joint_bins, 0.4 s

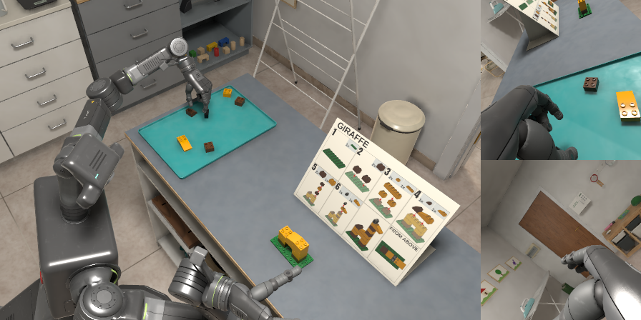R joints 77 20 13 133 -20 -101 77, 450 -444 425, 99 -11 6, -11 -99 11, 96, tips 15 -12 123, 21 106 124, 4 106 125, -13 107 122, -28 104 102. L joints 97 70 -68 60 117 -94 -55, 508 486 90, -13 -11 -99, -59 81 -2, 28, tips 15 -17 124, 15 -77 125, 6 -43 74, -10 -40 66, -21 -39 60. Torso joints 159. Base. Camera 220 -716 1174, 24 62 -75, 94 -35 0

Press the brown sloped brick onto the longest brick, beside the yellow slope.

126 128 129 129 128 129 128 255 128 128 128 128 128 128 128 128 128 128 128 128 128 128 128 128 119 121 76 121 110 57 75 128 128 128 128 128 128 128 128 128 128 128 128 128 128 128 129 128 128 128
